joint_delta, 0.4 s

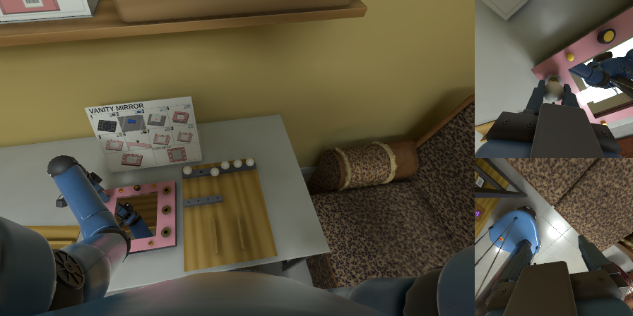R joints 99 -8 117 0 -109 -76, 31 -511 117, 0 0 -100, -40 -92 0, 94. L joints 45 20 76 0 -96 -75, 415 554 79, 0 0 -100, -50 -87 0, 36. Torso joints 772. Base. Camera 99 3 884, 54 3 -84, 5 -100 0

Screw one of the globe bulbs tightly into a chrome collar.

R499499501500500501500 L500501494502505001494 B500500500
